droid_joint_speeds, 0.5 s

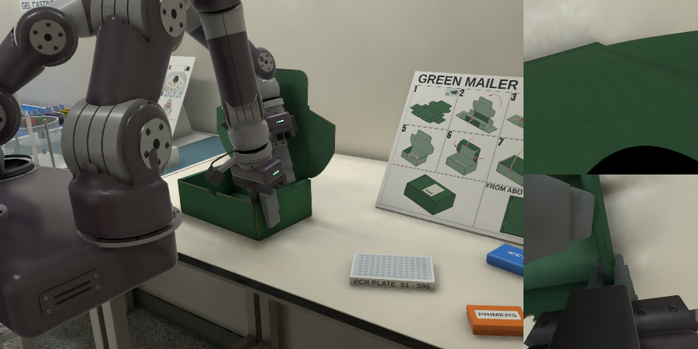R joints -17 27 22 113 -31 8 51, 420 -97 37, 20 -1 -98, -6 -100 0, 14. L joints -25 45 7 80 27 44 -20, 489 -88 96, -5 -33 -94, -42 -85 32, 1. Torso joints 724. Base. Camera -295 -754 448, 69 65 -32, 67 -74 -6

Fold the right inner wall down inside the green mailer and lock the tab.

[0.01, 0.03, 0.03, -0.04, -0.02, -0.01, 0.01, 0.90, 0.00, 0.10, 0.03, -0.05, 0.04, -0.06, -0.05, 0.94, -0.001, 0.000, 0.000, 0.000]
